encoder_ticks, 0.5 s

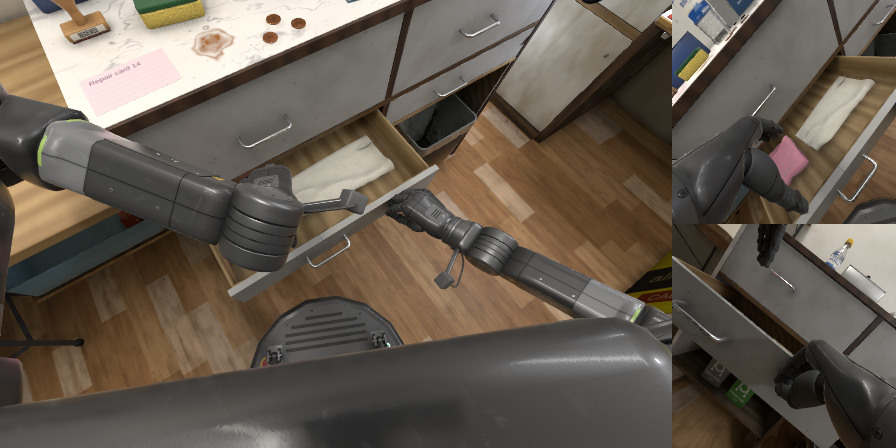R joints -7 55 -31 111 -160 -4 -165, 377 -192 625, 42 35 -83, 65 52 55, 0, tips 15 41 124, 21 51 125, 4 49 124, -12 49 121, -28 53 109. L joints 90 20 -104 136 41 -104 121, 345 37 781, 0 0 -100, -100 -9 0, 96, tips 15 12 123, 21 -106 124, 4 -106 126, -13 -107 122, -28 -104 102. Torso joints 190. Base. Head -8 60. Camera 129 -11 1246, 36 -7 -93, -14 -99 2
1966,2669,1697,3308,229,2001,173,0,15,41,124,21,51,125,4,49,124,-12,49,121,-28,53,109,3078,2277,866,3600,2515,860,3421,96,15,12,123,21,-106,124,4,-106,126,-13,-107,122,-28,-104,102,190,0,0,2048,1957,2731

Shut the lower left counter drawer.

2037,2646,1653,3273,228,2000,181,0,15,43,123,21,49,125,4,49,124,-12,51,122,-28,53,109,3077,2277,866,3599,2515,861,3420,96,15,12,124,21,-106,125,4,-106,126,-13,-107,122,-27,-104,103,190,0,0,2048,1957,2731
